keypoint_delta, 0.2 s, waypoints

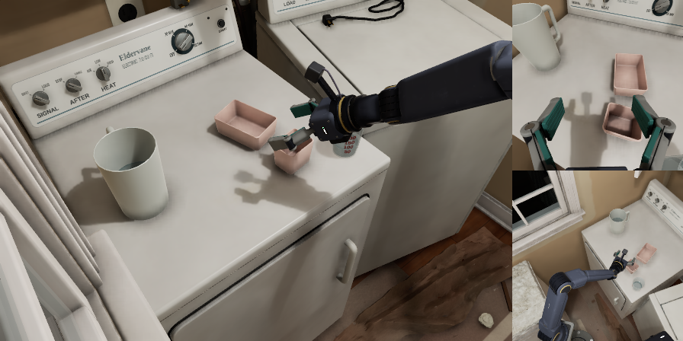R 36 550 598, -75 54 38, 46 0 89, 90. Camera 1618, -2 75 66, 100 3 0

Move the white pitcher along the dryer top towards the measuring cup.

R457494487498494486484494492
